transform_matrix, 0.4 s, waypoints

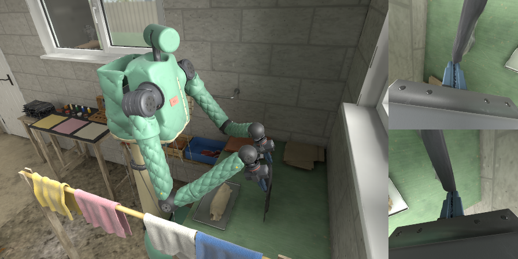R 681 -176 1086, 44 0 -90, 90 0 44, 2. L 681 42 1086, 44 0 -90, -90 0 -44, 2. Base. Camera 729 -1071 1974, -35 77 -53, 92 38 -6
right matrix: -0.001 0.897 0.442 0.681 1.000 0.000 0.002 -0.176 0.001 0.442 -0.897 1.086; gripper: 0.002
left matrix: 0.000 -0.896 0.444 0.681 -1.000 -0.001 -0.001 0.042 0.001 -0.444 -0.896 1.086; gripper: 0.002
base: 0.000 0.000 0.000

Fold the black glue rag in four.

right matrix: -0.002 0.883 0.469 0.666 1.000 0.001 0.002 -0.161 0.001 0.469 -0.883 1.096; gripper: 0.003
left matrix: 0.000 -0.885 0.465 0.666 -1.000 -0.001 -0.002 0.058 0.002 -0.465 -0.885 1.096; gripper: 0.004
